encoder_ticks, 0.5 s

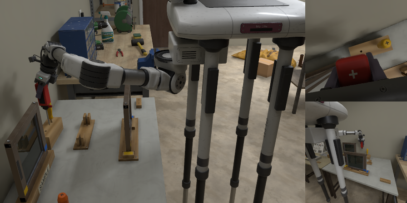R joints -43 108 88 103 91 73 -53, 812 -104 278, 40 -6 -91, -18 -98 -1, 42. Torso joints 671. Base. Camera 364 1150 852, -4 -89 -45, -100 5 -1
1561,3277,3046,3222,3087,2883,1444,42,671,0,0,2048

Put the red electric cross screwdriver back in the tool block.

1611,3253,3097,3170,3138,2862,1388,32,671,0,0,2048
